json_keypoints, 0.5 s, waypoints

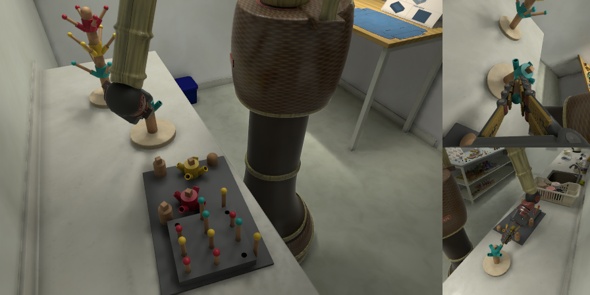R 510 168 157, -2 -77 -64, -62 -49 61, 11. Base. Camera 385 1003 697, -11 -75 -65, -99 15 -1
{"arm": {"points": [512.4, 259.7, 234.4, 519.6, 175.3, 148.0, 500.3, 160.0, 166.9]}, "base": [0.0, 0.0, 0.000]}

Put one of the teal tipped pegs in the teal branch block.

{"arm": {"points": [505.1, 251.5, 228.3, 498.3, 165.0, 144.8, 508.5, 153.9, 157.9]}}
